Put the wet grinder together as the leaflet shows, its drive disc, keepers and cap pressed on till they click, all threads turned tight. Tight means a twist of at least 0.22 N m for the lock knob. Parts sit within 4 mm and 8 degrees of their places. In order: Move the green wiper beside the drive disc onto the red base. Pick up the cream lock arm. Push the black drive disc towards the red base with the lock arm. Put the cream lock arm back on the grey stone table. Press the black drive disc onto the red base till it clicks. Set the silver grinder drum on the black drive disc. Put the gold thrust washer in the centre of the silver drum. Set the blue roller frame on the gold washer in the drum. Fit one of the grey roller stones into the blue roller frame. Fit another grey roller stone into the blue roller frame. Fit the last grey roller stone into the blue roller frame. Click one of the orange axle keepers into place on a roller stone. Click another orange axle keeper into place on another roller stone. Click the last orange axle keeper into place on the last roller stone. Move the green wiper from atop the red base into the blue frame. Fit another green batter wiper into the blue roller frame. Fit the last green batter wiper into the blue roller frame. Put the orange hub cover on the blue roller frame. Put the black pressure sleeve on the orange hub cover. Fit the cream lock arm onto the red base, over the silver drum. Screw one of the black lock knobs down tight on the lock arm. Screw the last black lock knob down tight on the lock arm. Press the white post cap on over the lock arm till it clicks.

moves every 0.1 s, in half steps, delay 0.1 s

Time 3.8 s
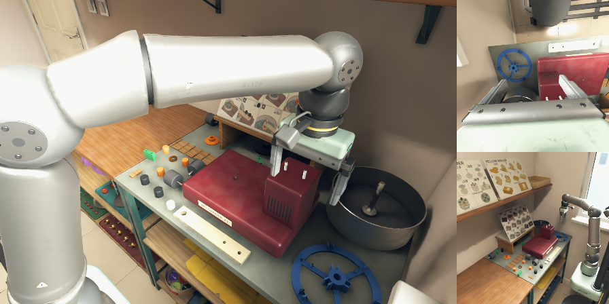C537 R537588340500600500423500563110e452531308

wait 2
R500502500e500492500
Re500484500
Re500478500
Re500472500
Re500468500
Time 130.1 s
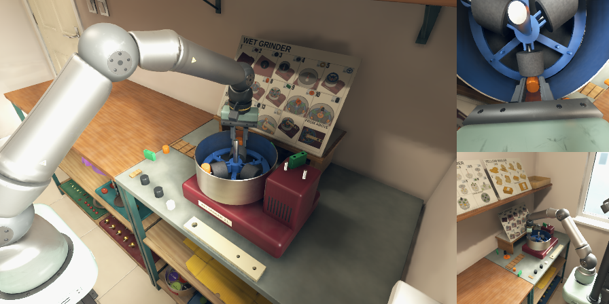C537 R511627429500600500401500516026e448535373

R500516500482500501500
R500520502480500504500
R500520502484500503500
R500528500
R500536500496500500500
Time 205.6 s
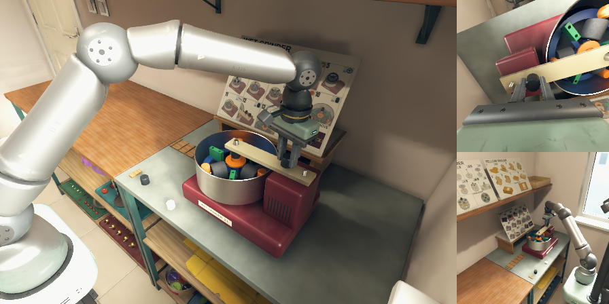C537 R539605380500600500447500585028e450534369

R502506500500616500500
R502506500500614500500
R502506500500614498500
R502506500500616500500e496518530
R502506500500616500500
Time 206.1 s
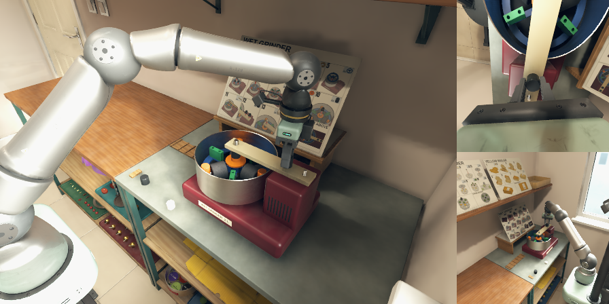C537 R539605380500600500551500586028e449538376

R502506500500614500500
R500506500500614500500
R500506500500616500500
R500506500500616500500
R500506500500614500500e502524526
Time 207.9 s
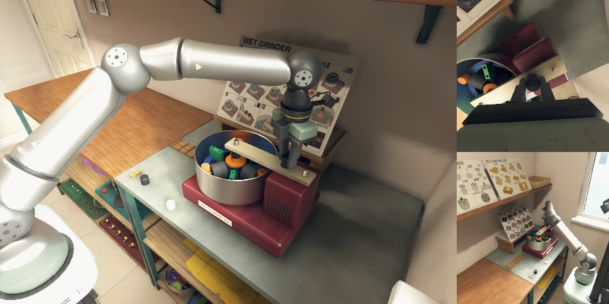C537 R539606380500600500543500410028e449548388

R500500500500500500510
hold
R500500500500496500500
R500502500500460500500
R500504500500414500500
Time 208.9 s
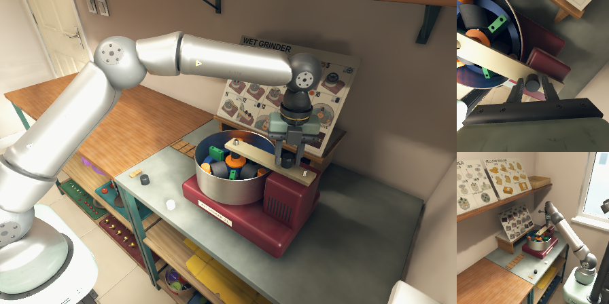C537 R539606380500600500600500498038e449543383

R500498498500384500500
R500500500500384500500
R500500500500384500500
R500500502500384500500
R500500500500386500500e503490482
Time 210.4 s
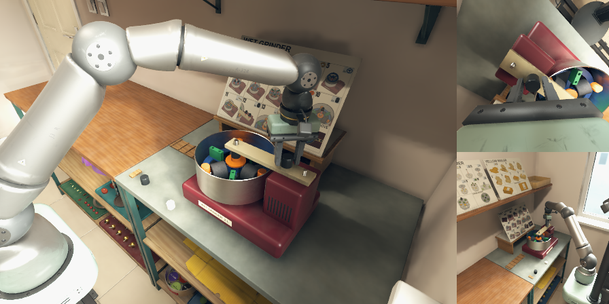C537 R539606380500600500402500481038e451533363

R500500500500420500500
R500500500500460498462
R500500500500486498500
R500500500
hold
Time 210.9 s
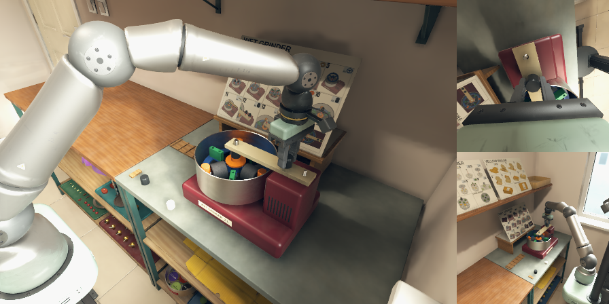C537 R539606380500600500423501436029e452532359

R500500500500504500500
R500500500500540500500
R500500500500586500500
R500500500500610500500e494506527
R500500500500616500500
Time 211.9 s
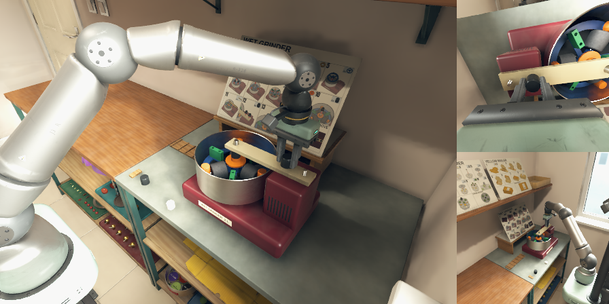C537 R539606380500600500427501568029e450534368

R500500500500614500500
R500500500500614500500
R500500500500616498500
R500500500500616498500e496516528
R500500500500616500500
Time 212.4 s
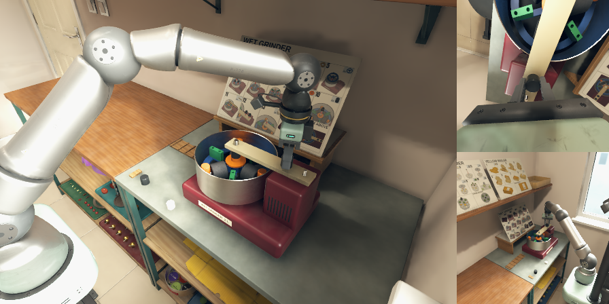C537 R539606380500600499539501592029e449537374

R500500500500616500500
R500500500500616498500
R500500500500616500500
R500500500500614500500e500520526
R500500500500616500500
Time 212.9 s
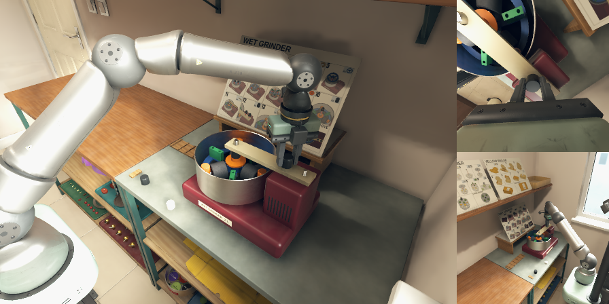C537 R539606380499600500600501506029e449542381

R500500500500616500500
R500500500500616500500
R500500500500614500500
R500500500500580500500
R500500500500540500510e501512512
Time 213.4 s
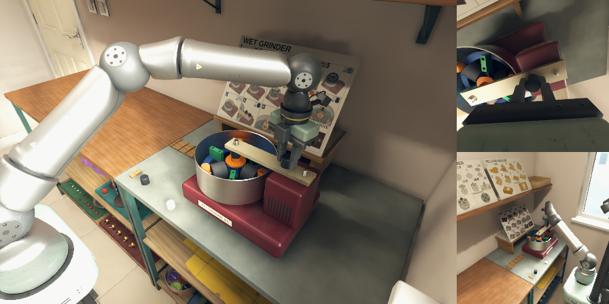C537 R539606380500600500553501415029e449547387

hold
R500500500500504500500
hold
R500502500500496500500
R500502500500462500500
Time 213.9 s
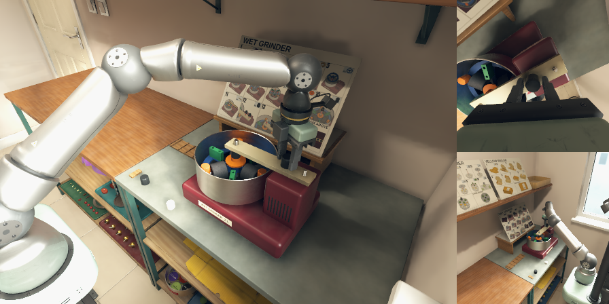C537 R539606380500600500543501410039e449548388

R500500500500420500500
R500498500500398500500
R500498500500392500500
R500500500500392500500
R500500500500392500500e499488486
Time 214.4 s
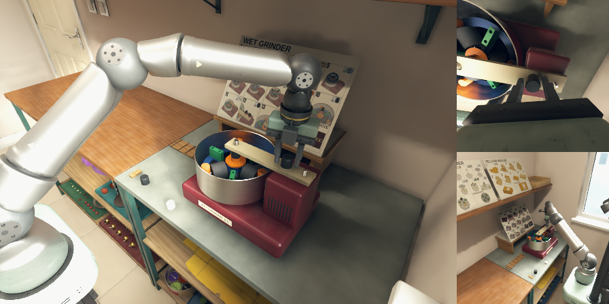C537 R539606380499600500596501471039e449544384

R500500500500394500500
R500500500500394500500
R500498498500394500500
R500500500500392500500
R500500500500392500500
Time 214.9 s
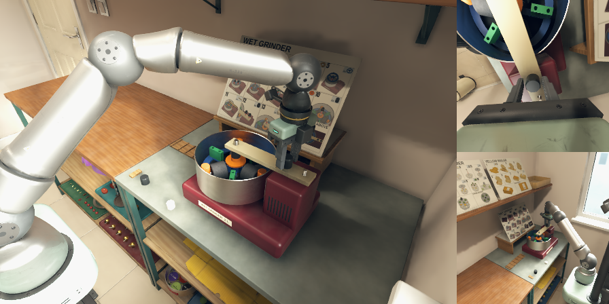C537 R539606380500600499574500567039e449540379

R500500500500394500500
R500500500500394500500e501490482
R500500500500392500500
R500500502500392500500
R500498500500394500500
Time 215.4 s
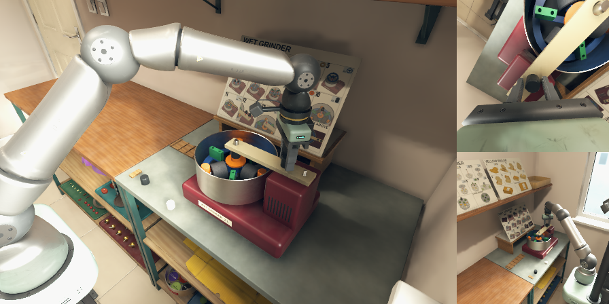C537 R539607380500600500480500598039e449536373

R500500500500394500500
R500500500500394500500
R500500498500394500500
R500500500500392500500e505496484
R500500500500392500500
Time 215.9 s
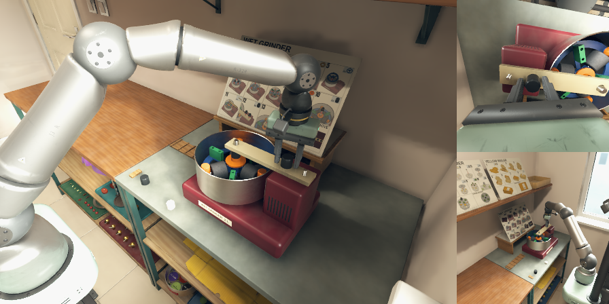C537 R539607380500600500406500534039e451533365

R500500502500392500500
R502500500500394500500
R502500500500396500500
R500498500500430500500
R498498500500474500500
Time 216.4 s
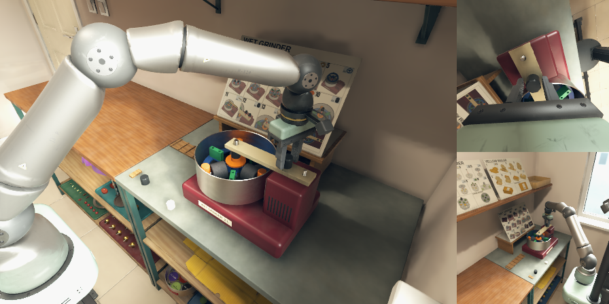C537 R539607380500600500420500440039e452533360

hold
R500502500500500500500
hold
R500500500500500500461
R500500500
hold
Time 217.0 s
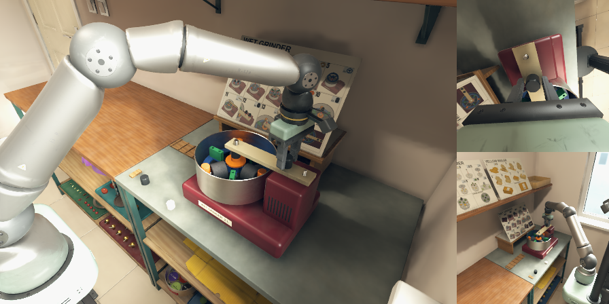C537 R539606380500600500423500436029e452532359

hold
R500500500500504500500
R500500500500540500500
R500500500500586500500
R500500500500610500500
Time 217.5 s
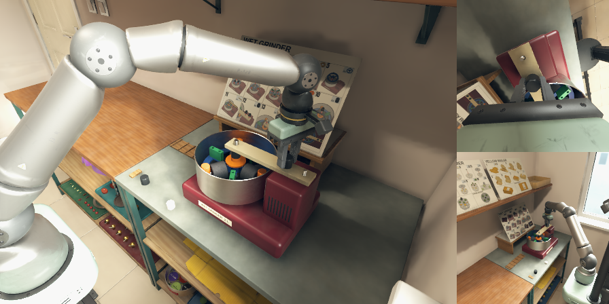C537 R539606380500600500411500454029e452532360

R500500500500616500500e492504529
R500500500500616500500
R500500500500616500500
R500500500500616500500
R500500500500616500500
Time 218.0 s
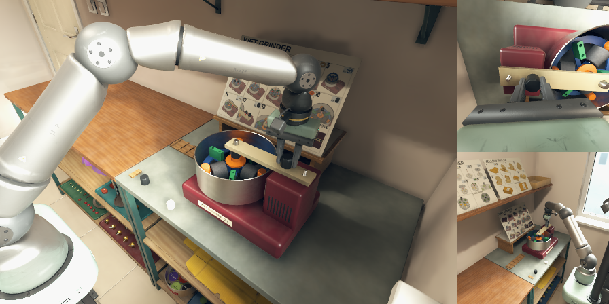C537 R539607380500600500419500559029e451534366

R500500500500616500500
R500500500500614500500e494514531
R500500500500616500500
R500500500500616500500
R500500500500616500500
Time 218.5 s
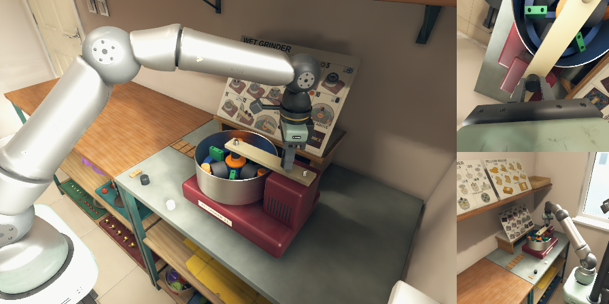C537 R539607380500600500518500598029e449537374

R500500500500616500500
R500500500500614500500
R500500500500614500500e500520528
R500500500500616500500
R500500500500616500500
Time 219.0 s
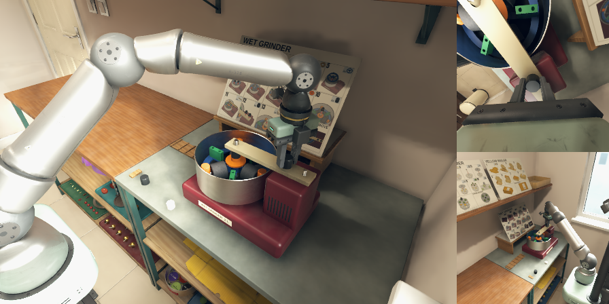C537 R539607380500600500596500528029e449541380

R500500500500616500500
R500500500500616500500
R500500500500616500500
R500500500500614500500e504524522
R500500500500580500500
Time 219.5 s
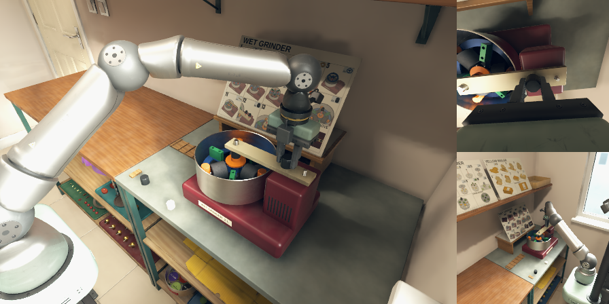C537 R539607380500600500567500426029e449546386

R500500500500540500510
R500500500500514500509
R500502500500500500500
R500502500500460500500
R500500500500414500500
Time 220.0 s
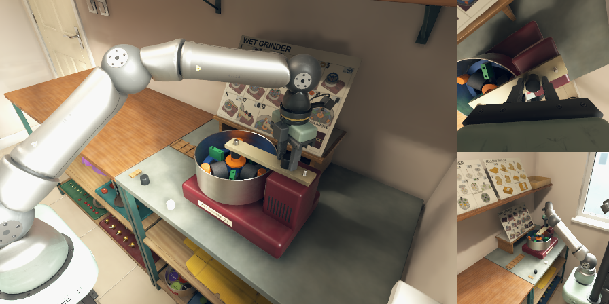C537 R539607380500600500548500412038e449548388

R500498500500390500500
R500500500500384500500e501484484
R500500498500384500500
R500500500500384500500
R500498500500384500500
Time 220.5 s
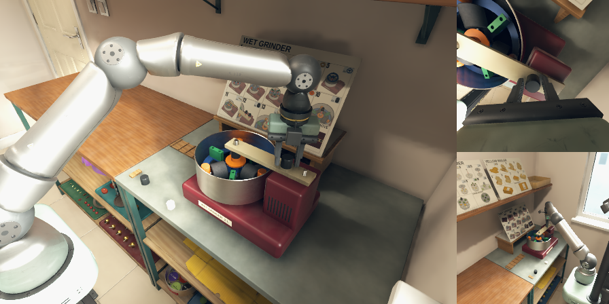C537 R539607380500600500600500498038e449543383

R500500500500384500500
R500500500500384500500
R500500500500384500500e501488482
R500500500500384500500
R500500500498384500500
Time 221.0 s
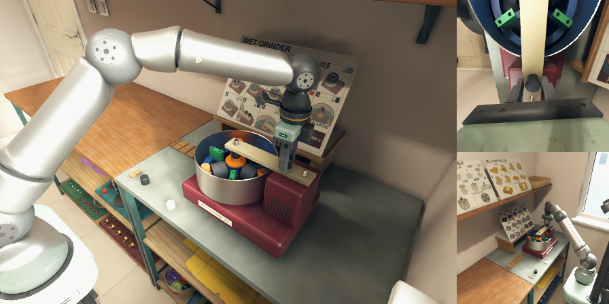C537 R539607380500600500545500589038e449538377

R500498498500384500500
R500500500500386500500
R500500500500386500500
R500500500500384500500
R500500500500384500500e505494482
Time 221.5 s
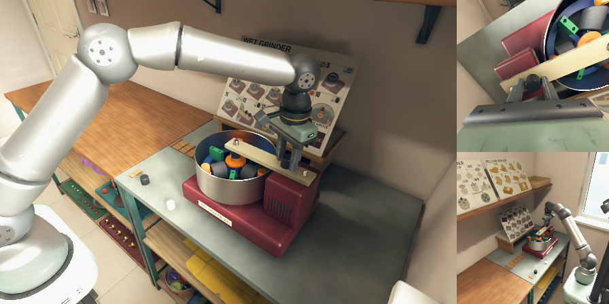C537 R539607380501600500440500580038e450535369

R500500500500384500500
R500500502500384500500
R500500500500386500500
R500500500500386500500
R500500500500386500500
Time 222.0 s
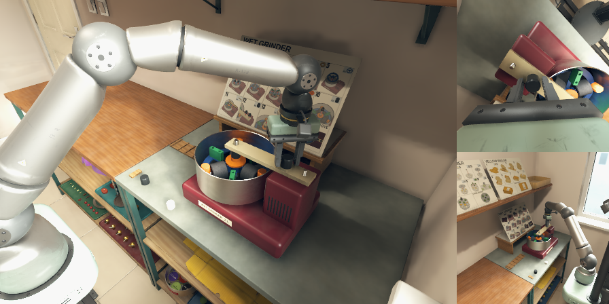C537 R539607380500600500402500482038e451533363

R500498500500418500500
R500500500500460500462
hold
R500500500500498500500
hold
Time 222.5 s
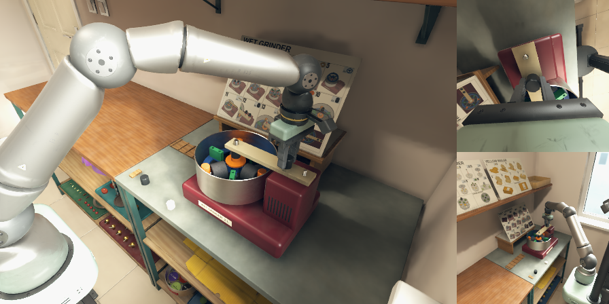C537 R539607380500600500423500436029e453532359

R502500500500504500500
R502500500500538500500
R502500500500580498500
R500500500500602498500e492502527
R500500500500608500500
